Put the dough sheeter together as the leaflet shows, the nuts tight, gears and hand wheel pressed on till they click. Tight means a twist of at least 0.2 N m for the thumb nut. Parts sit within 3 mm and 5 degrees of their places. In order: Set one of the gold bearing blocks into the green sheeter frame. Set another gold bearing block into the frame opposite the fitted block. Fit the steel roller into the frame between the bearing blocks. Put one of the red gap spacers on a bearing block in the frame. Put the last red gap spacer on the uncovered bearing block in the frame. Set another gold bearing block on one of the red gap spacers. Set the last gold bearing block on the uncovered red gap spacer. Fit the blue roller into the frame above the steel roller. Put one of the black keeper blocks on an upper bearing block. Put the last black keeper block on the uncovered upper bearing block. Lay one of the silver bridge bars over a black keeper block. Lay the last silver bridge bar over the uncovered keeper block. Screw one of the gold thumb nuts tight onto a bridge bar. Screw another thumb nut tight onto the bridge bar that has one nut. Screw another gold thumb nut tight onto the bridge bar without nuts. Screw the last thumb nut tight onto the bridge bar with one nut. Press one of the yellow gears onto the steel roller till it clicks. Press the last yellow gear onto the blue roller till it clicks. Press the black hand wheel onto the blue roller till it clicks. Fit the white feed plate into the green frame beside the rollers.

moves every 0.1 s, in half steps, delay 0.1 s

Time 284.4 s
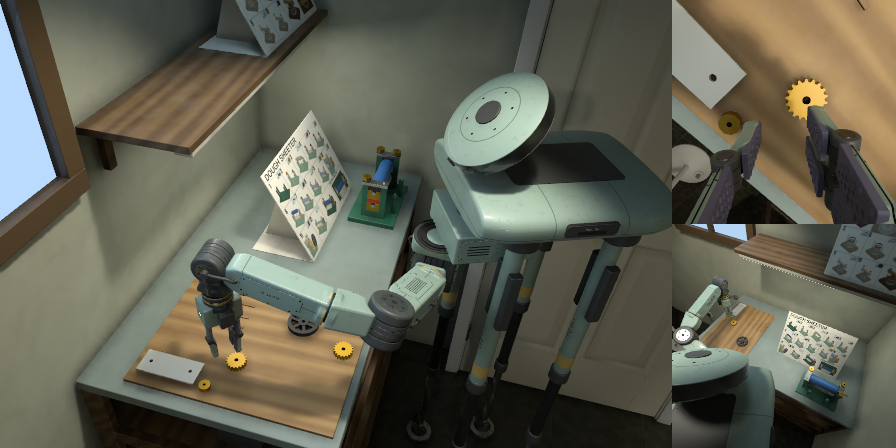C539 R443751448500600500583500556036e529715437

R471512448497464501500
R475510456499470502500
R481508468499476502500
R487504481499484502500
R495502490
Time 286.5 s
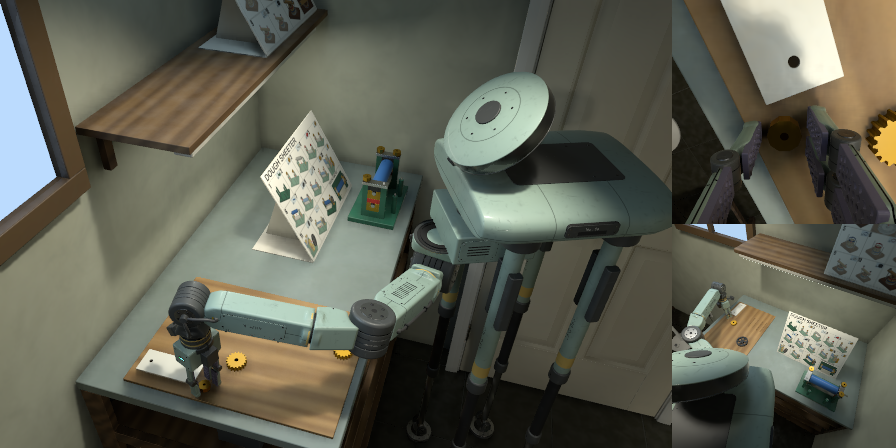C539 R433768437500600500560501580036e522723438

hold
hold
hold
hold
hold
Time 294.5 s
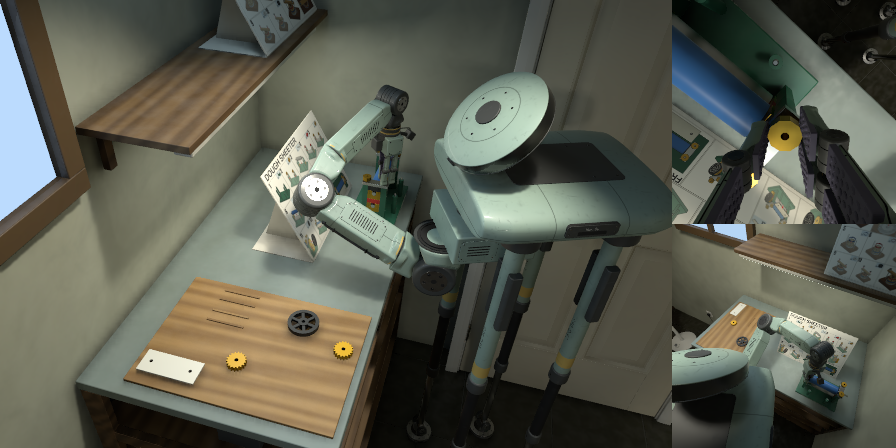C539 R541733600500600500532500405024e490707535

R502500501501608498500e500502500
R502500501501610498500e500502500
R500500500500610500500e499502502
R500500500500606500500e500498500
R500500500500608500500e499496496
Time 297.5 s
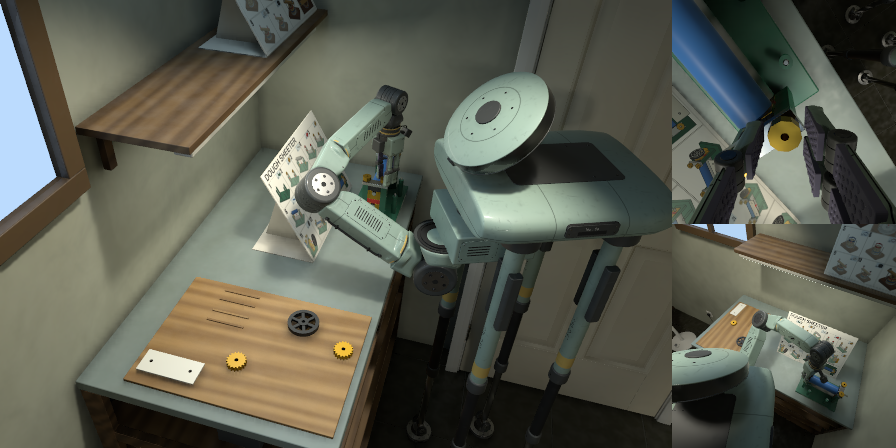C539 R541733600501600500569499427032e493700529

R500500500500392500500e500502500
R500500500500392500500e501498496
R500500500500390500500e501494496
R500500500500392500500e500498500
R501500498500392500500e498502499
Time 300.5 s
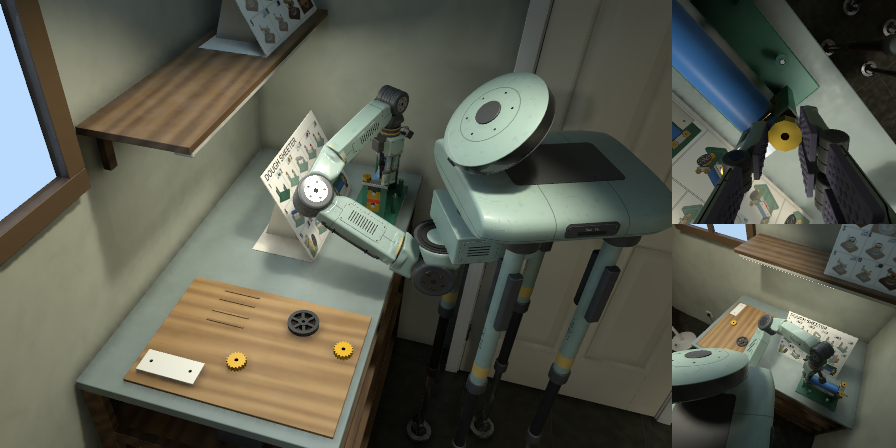C539 R541733600500600500545500411024e490709536

R500500500500612500500e499502502
R500500500500612500500e501498498
R500500500500610500500e501496496
R500500500500610500500e502494494
R500500500500610500500e501494496
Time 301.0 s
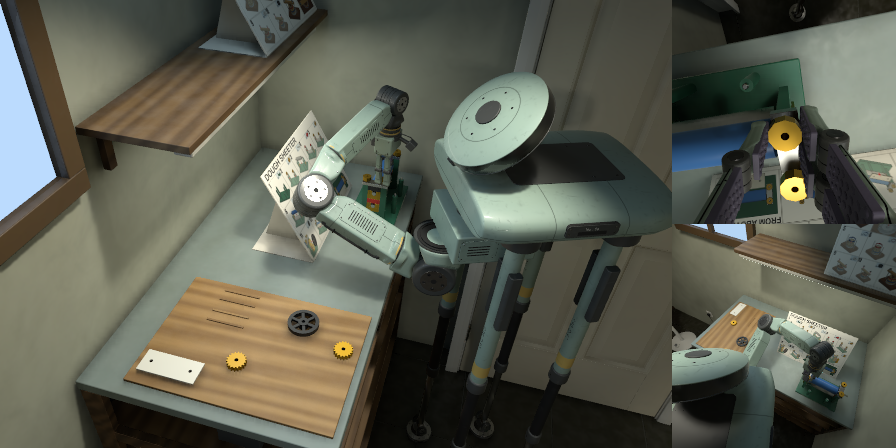C539 R541733600500600500446500416024e490708535

R500500500500610500500e500500500
R500500500500608500500e499506504
R498500499500610500500e498508506
R498500499500612500500e496516511
R498500499500604500500
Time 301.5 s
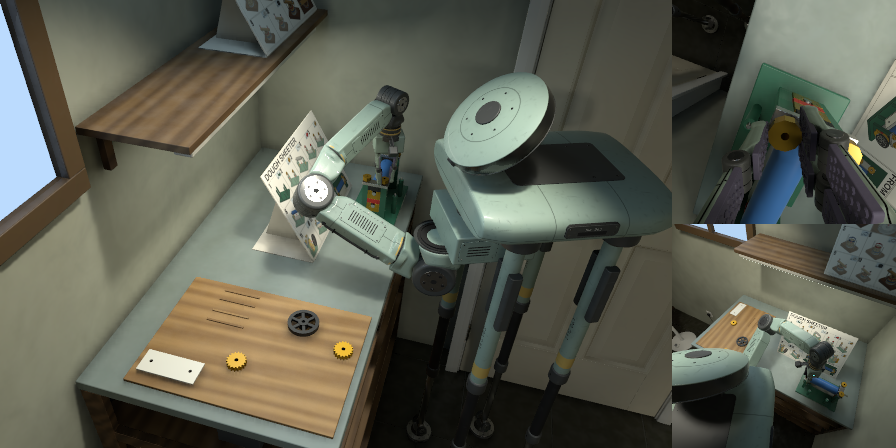C539 R541733600500600500400500501024e490709535

R497500501500566500500
R499500502500526500500
hold
hold
R499500502500454500510
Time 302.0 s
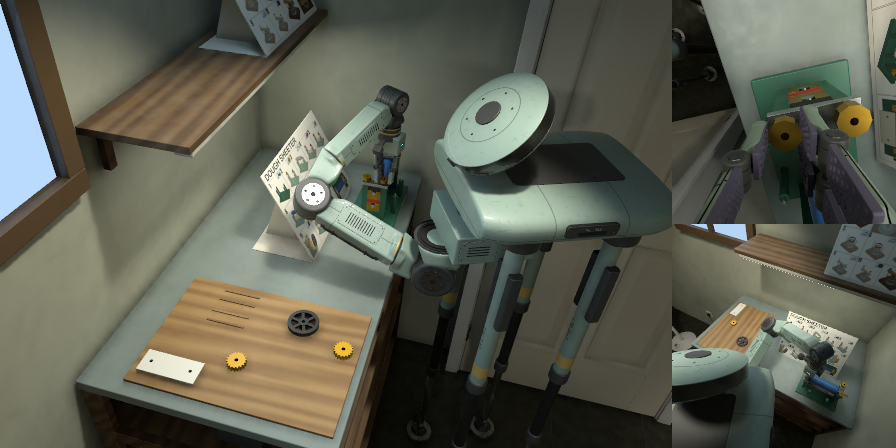C539 R541733600500600500413500549024e489714539

R499500502500408500508e509448459
R499500502500390500500
R500500500500388500500
R498500499500390500500e515458467
R498500499500390500500e509476480
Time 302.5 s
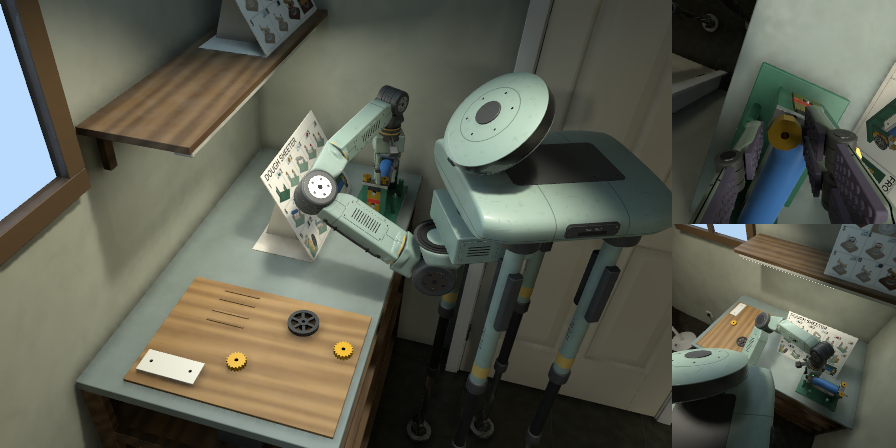C539 R541733600500600499402500478032e492702531

R500500500500390500500e503490491
R500500500502390501500e500500500
R500500500500390500500e496510505
R500500500500392500500e496508505
R500500500500388500500e501498498
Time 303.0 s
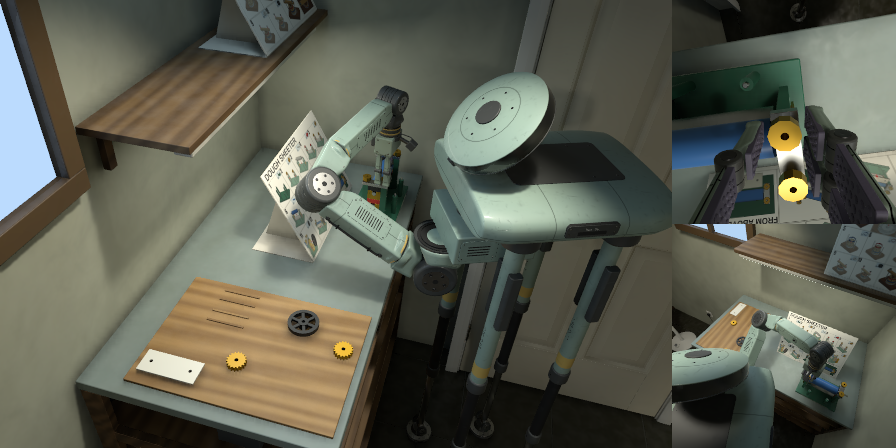C539 R541733600500600500467500406032e493700529

R500500500500390500500e502494494
R500500500500390500500e501498498
R498500499500388500500e500500500
R500500500500390500500e497506503
R500500500500388500500e499502502
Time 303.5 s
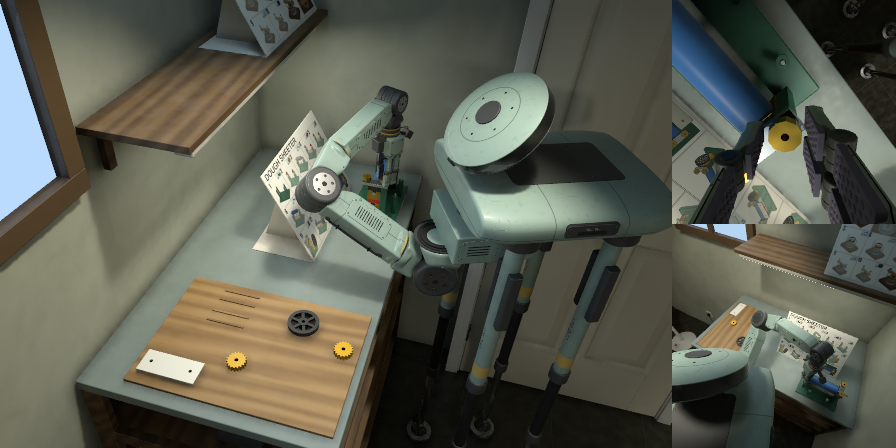C539 R541733600500600500563500422032e493699528

R500500500500388500500e503498499
R500500500499390502500e500500500
R500500500500390500500e499500502
R500500500500390500500e501496496
R499500497500390500500e501500498
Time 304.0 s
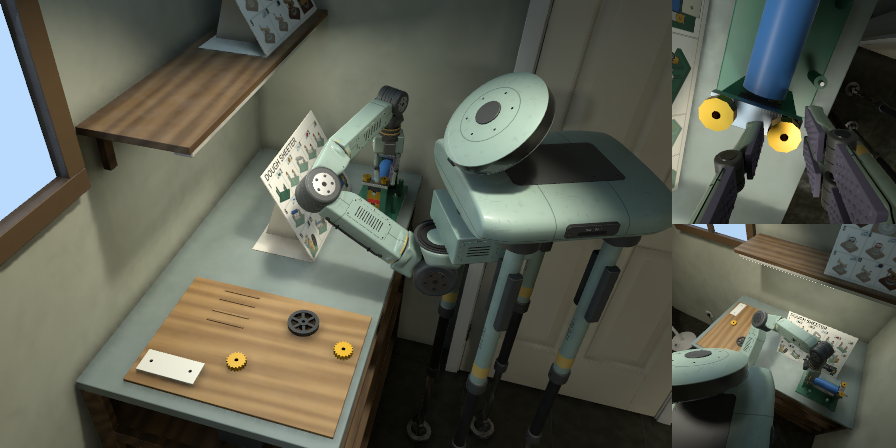C539 R541733600500600500599500514032e493699529

R501500498500390500500e499502502
R500500500500390500500e499504504
R500500500500388500500e499502502
R500500500500388500500e503496499
R500500500500390500500e503492497
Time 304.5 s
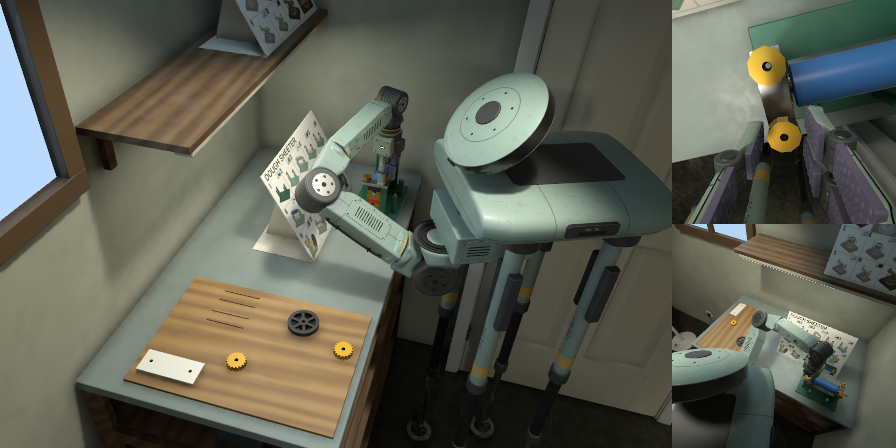C539 R541733600500600500540500591032e493700528

R500500500500392500500e502496501
R500500500500404500486e506490496
R500500500500478500500
R502500501500560500500e485538527
R501500503500602500500
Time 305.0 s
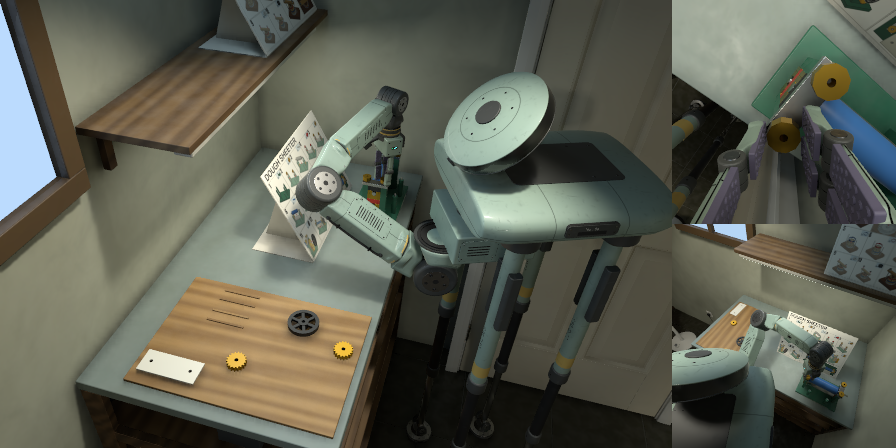C539 R541733600500600500468500595026e493699528

R499500502498612499500
R499500502501610498500e490532524
R499500502501614498500e496510505
R499500502500612500500e501498498
R499500502500612500500e499504502
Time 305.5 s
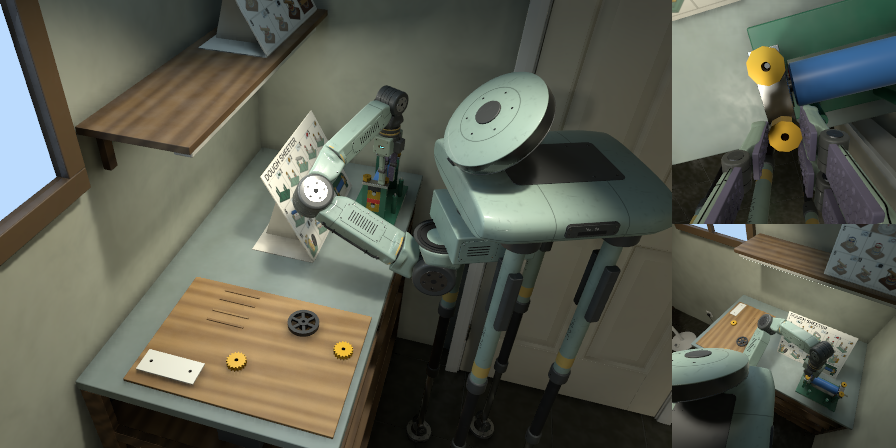C539 R541733600500600500560500580024e490708535

R499500502500612500500e499506504
R500500500500612500500e500500500
R500500500501612498500e501496498
R500500500501610498500e498502499
R500500500500610500500e501498498
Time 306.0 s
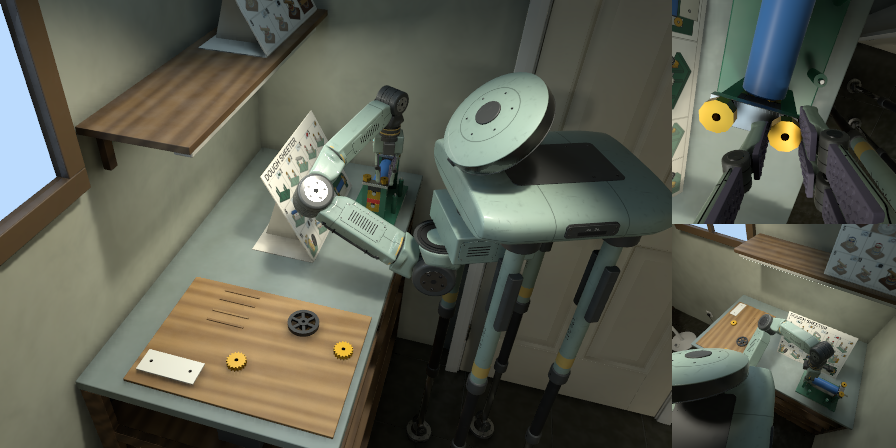C539 R541733600500600500599500489024e490708535

R500500500500614500500e501496496
R500500500500610500500e501494496
R500500500500610500500e501496498
R500500500500612500500e501500503
R500500500500610500500e499504502
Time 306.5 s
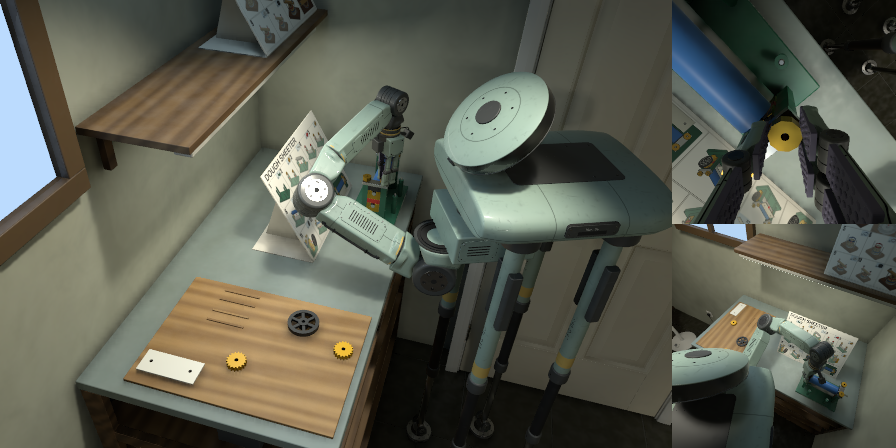C539 R541733600500600500543500410024e490708535

R500500500500612500500e500500500
R500500500500612500500e501496498
R500500500500612500500e500500500
R500500500500612500500e499506504
R500500500500612500500e500500500
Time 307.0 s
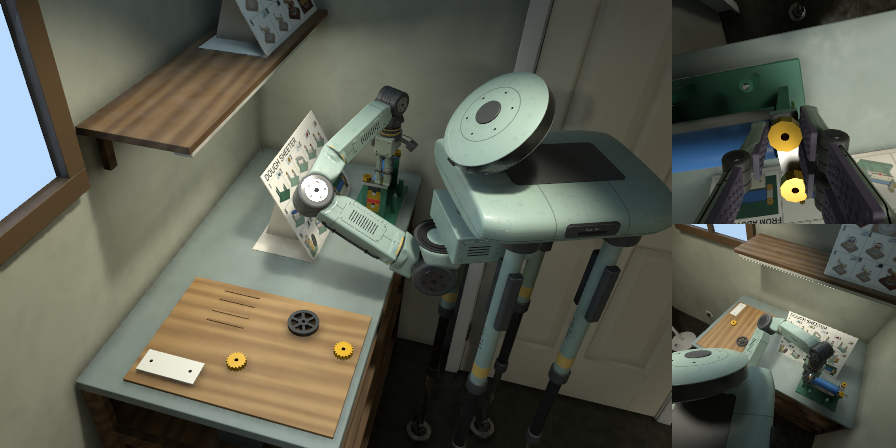C539 R541734600500600500446500416024e490708535

R500500500500610500500e501496498
R500500500500612500500e501500503
R498500499500612500500e499506504
R499500502500614500500
R499500502500604500500e493540534
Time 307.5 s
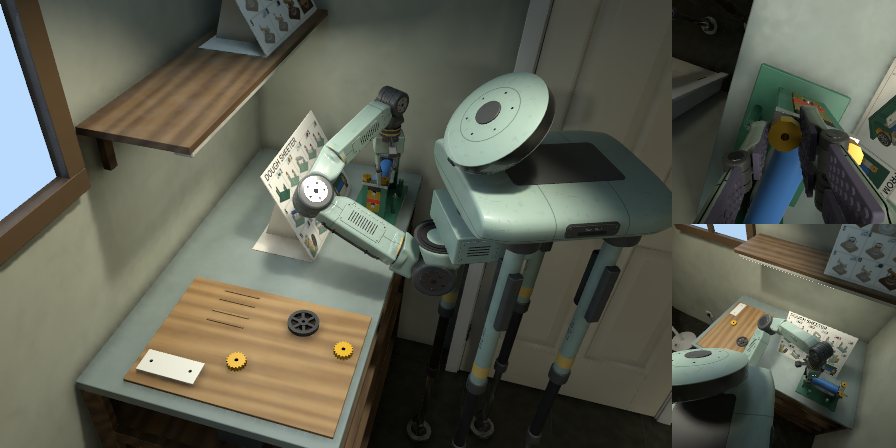C539 R541734600500600500400500503024e490709535

R499500502500564500500
R499500502500522500500
R499500502500504500500
hold
R500500500
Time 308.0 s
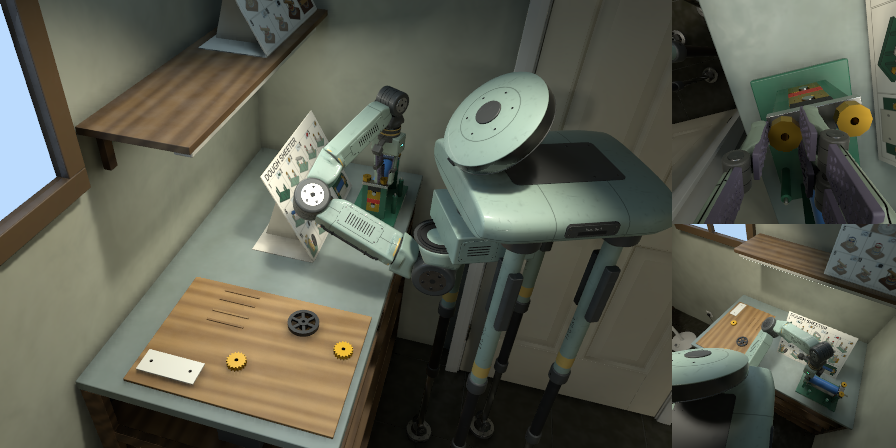C539 R541734600500600500414500551024e489714540

hold
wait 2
R499500502500454500510
R499500502500408500508
R499500502500390500500
R500500500500388500500
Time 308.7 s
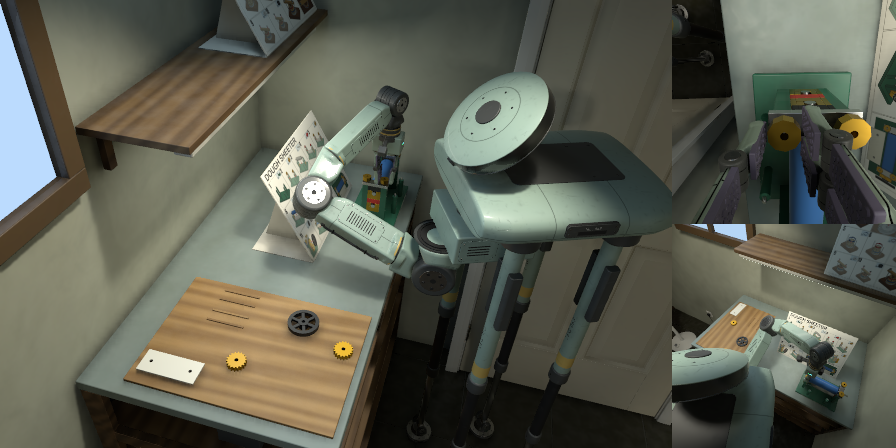C539 R541734600500600500402500521031e489710536

R500500500500390500500
R500500500500392500500e513466475
R500500500500390500500e503490491
R500500500502390501500e499500497
R498500499500388500500e501498496
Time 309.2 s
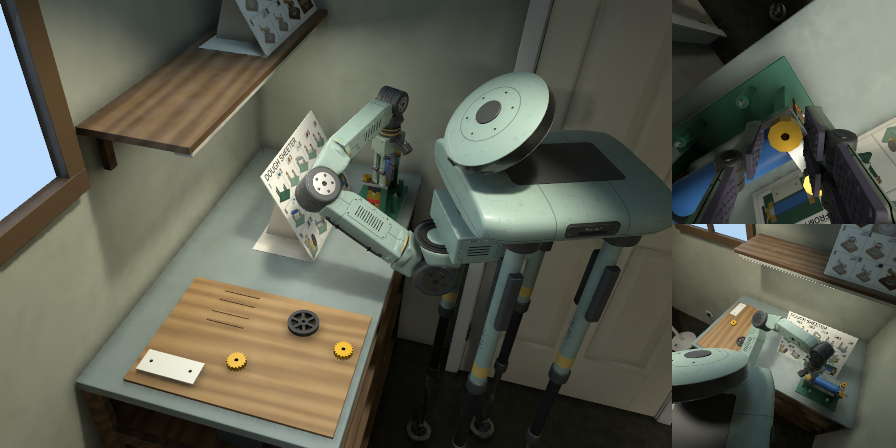C539 R541734600500600499431500427032e493699529

R500498500500388500500e500502500
R499498502500388500500e499504504
R500500500500390500500e497504503
R498500499500390500500e498502499
R500500500500390500500e501496496
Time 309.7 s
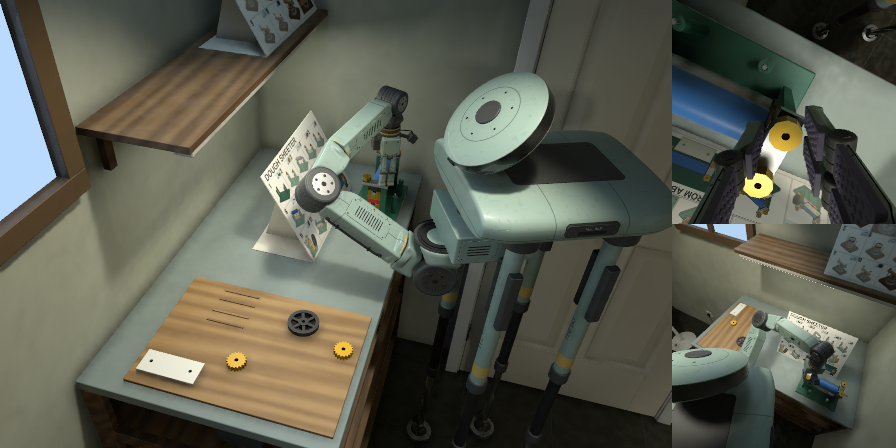C539 R541733600500600500527500404032e493700529

R500500500500390500500e503494497
R500500500499388502500e500498500
R500500500500388500500e498508506
R500500500500388500500e497508503
R498500499500388500500e501498498
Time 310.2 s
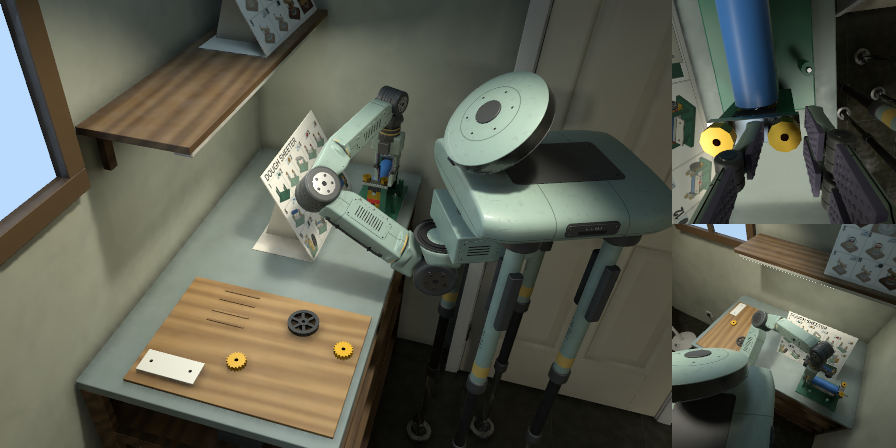C539 R541734600500600500598500482032e493700529

R500500500500390500500e504492495
R501500498500390500500e501498498
R501500498500390500500e500500500
R500500500500390500500e498506506
R500500500500386500500e499502502
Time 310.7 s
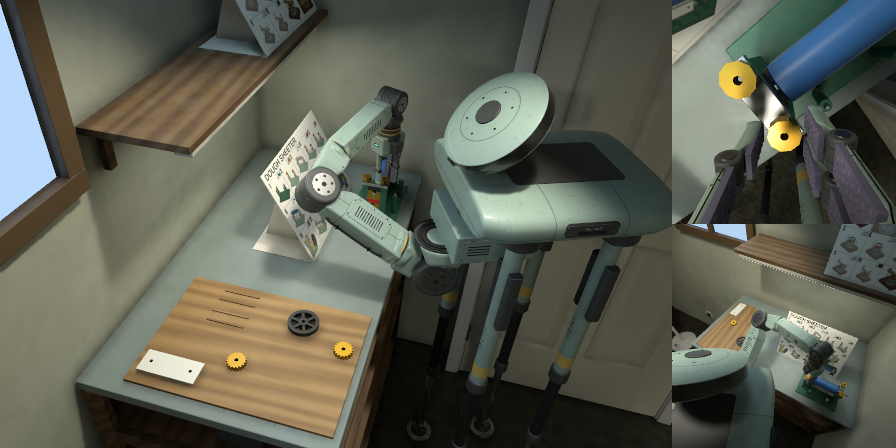C539 R541733600500600500575500566032e493699528

R500500500500388500500e502498501
R500500500500388500500e502498501
R500500500500390500500e509482491
R500500500500404500483e506488496
R502500501500482500500e490524518
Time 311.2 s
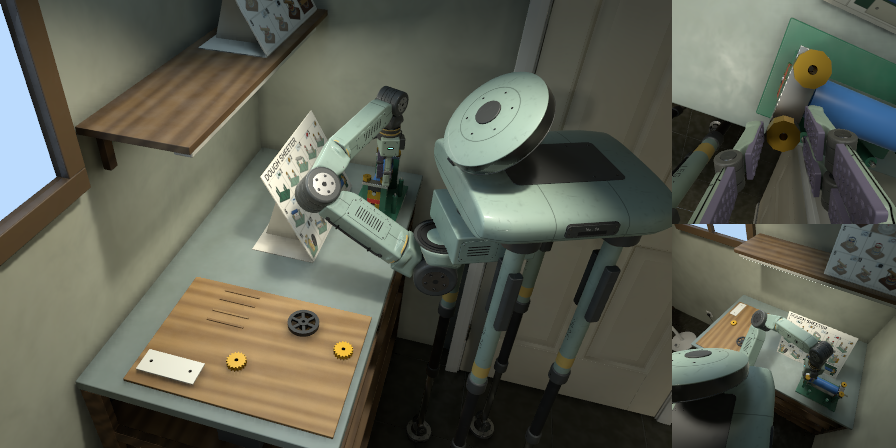C539 R541734600500600500481500598032e493698527

R500502500500562500500
R497502501500602500500e479560544
R499502502500612500500e487544534
R499502502500614500500e496514511
R499502502500610500500e500500500
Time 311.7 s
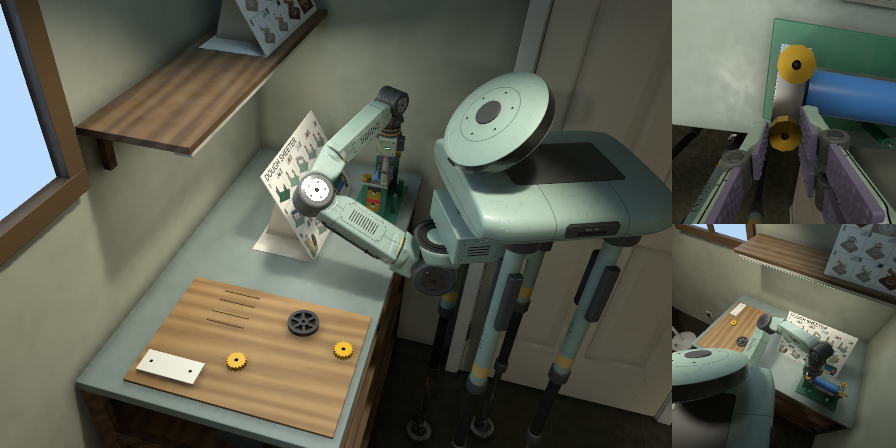C539 R541733600500600500525500597024e490708534

R499502502500612500500e499502502
R499502502500614500500e500500500
R499502502500610500500e501498498
R499502502500612500500e499502502
R502502501500610500500e499504504
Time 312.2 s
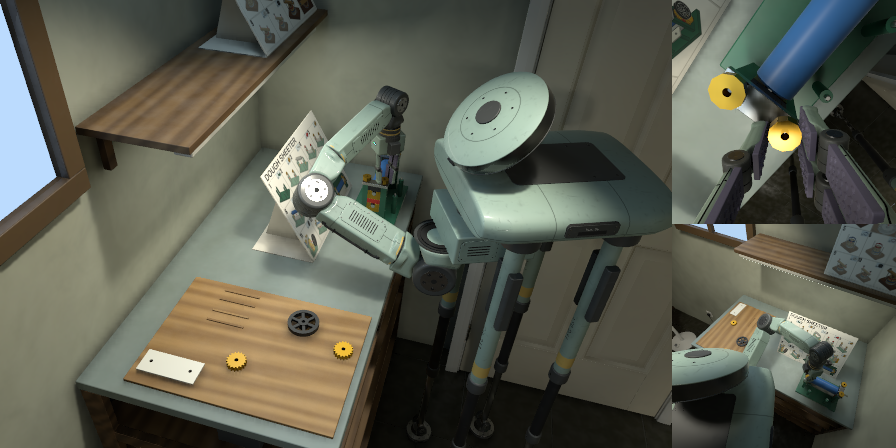C539 R541733600500600500596500529024e490708534

R502502501500610500500e500500500
R502502501498612499500e501498498
R500502500498610499500e499502502
R500502500500612500500e499504504
R500502500500610500500e500500500
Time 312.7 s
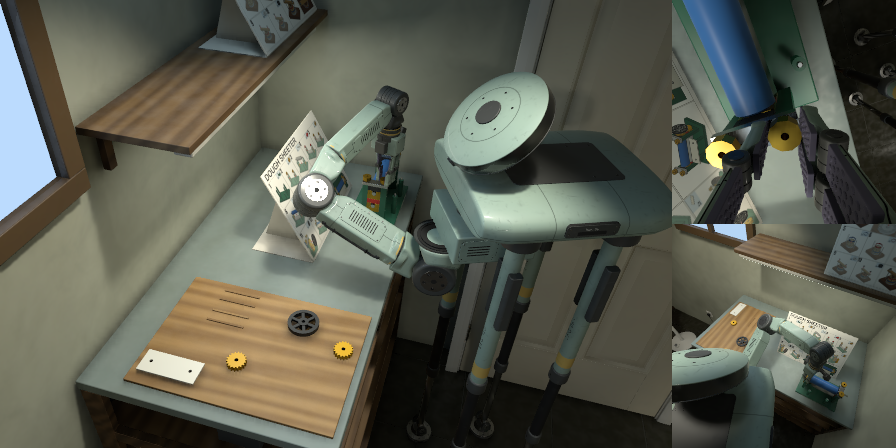C539 R541734600500600500574500433024e490708535

R500502500500612500500e501498498
R500502500498612499500e500502500
R500502500498614499500e499504502
R500502500500612500500e500500500
R500502500500612500500e501496498
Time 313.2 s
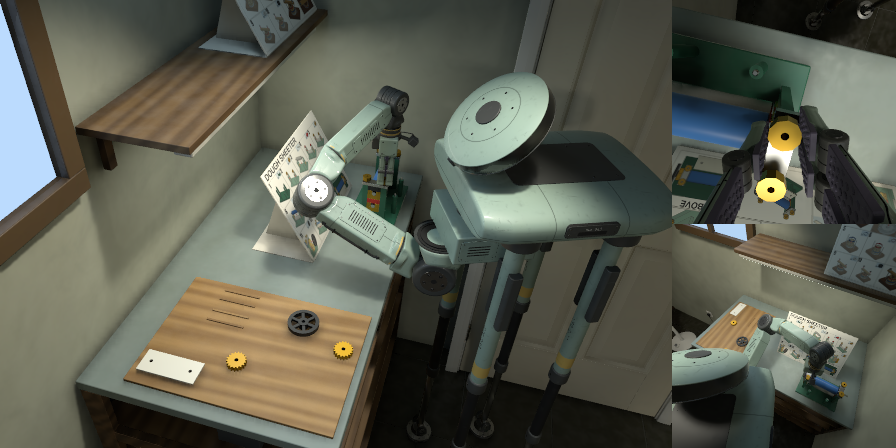C539 R541734600500600500472500404024e490708535

R500502500498612499500e499502502
R500502500498612499500e499504504
R500502500500610500500e500500500
R500502500500612500500e501498498
R500502500500610500500e498510506
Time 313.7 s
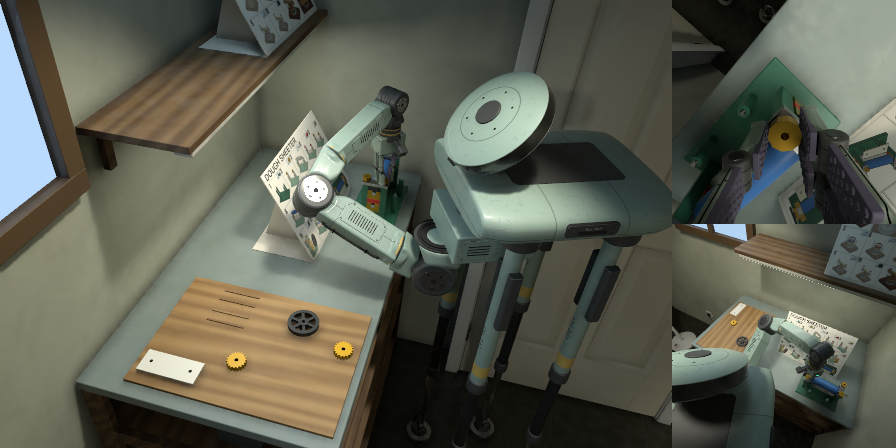C539 R541734600500600500407500464024e490708535

R499502502500610500500e494526519
R499502502500604500500e496518513
R499502502500566500500
hold
hold
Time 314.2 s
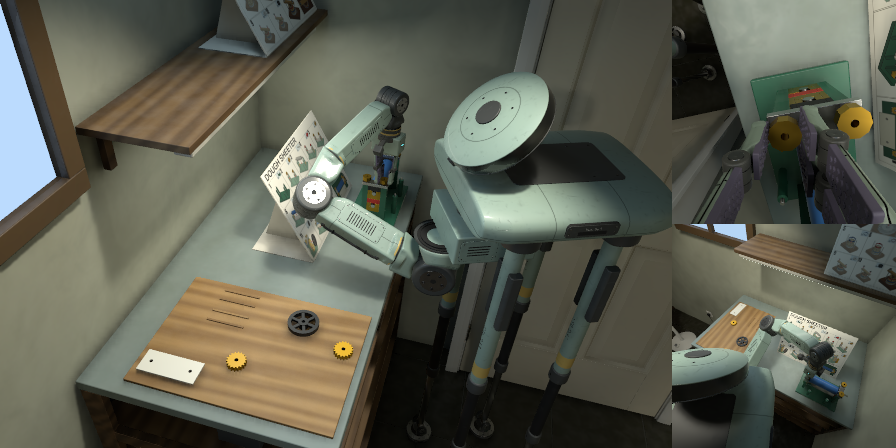C539 R541734600500600500413500550024e489711537

R499502502500500500500
hold
R500500500
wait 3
R499500502500454500510
R499502502500408500508
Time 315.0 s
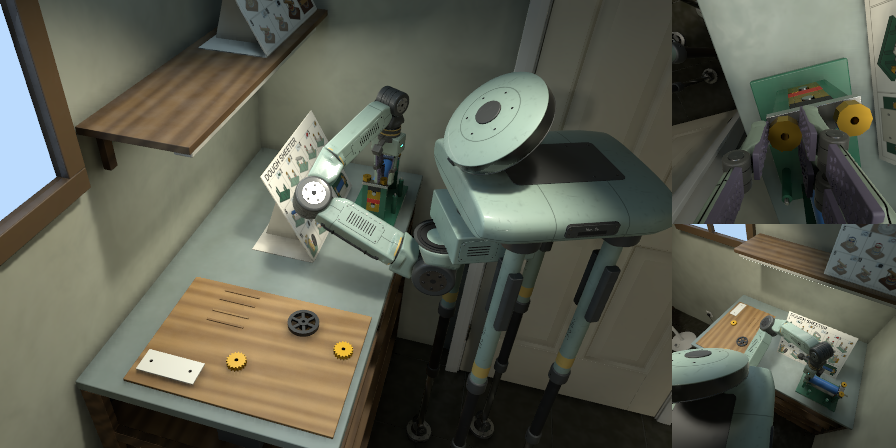C539 R541734600500600500413500549024e489712538

R499502502500386500500
R500500500500386500500
R500498500500386500500e513464473
R500498500500388500500e503490491
R499500502502388501500e499500497
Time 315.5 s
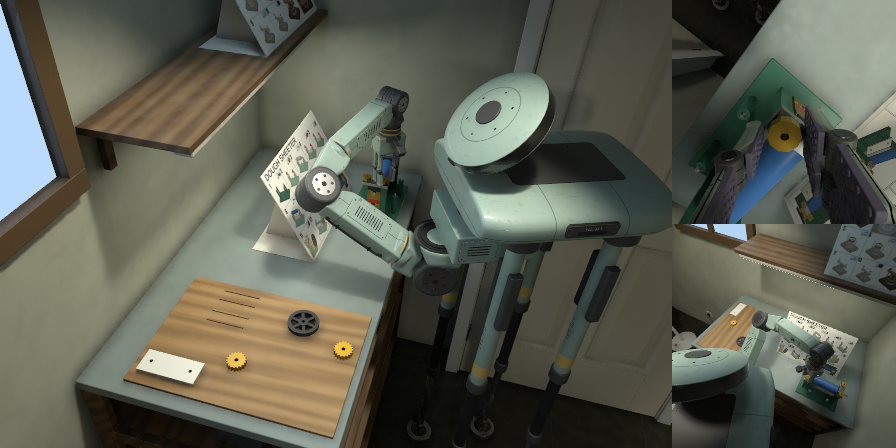C539 R541734600500600499413500450032e493700529

R500500500502390501500e502496494
R500500500500388500500e501500498
R498500499500388500500e497504501
R497500501500390500500e497504503
R500500500500386500500e498502499
